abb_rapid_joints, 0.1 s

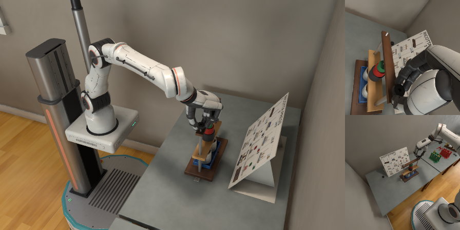R joints 25 24 66 4 105 -117, 647 -119 298, 0 1 -100, 53 85 0, 22, tips 23 46 176, 33 91 178, 9 87 177, -14 61 79, -31 60 72. Torso joints 417. Base. Camera 914 -966 1055, -32 71 -62, 92 38 -4
MoveAbsJ [24.6,23.7,65.6,4.1,104.7,-116.7], vmax, fine, tool0;
g_MoveTo 22.4;
Set_thumb [22.6,45.5,176.1];
Set_index [33.4,91.0,178.1];
Set_middle [9.0,87.5,177.1];
Set_ring [-14.4,61.2,79.5];
Set_little [-31.2,59.5,72.0];
Set_torso [417.4];
Set_base [0.0,0.0,0.0];

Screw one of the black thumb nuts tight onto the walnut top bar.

MoveAbsJ [24.6,19.8,71.5,7.4,96.0,-107.3], vmax, fine, tool0;
g_MoveTo 7.2;
Set_thumb [24.5,61.3,171.7];
Set_index [32.4,80.8,175.7];
Set_middle [8.9,81.6,175.0];
Set_ring [-14.6,61.6,79.3];
Set_little [-30.5,59.5,71.9];
Set_base [0.1,0.1,0.0];
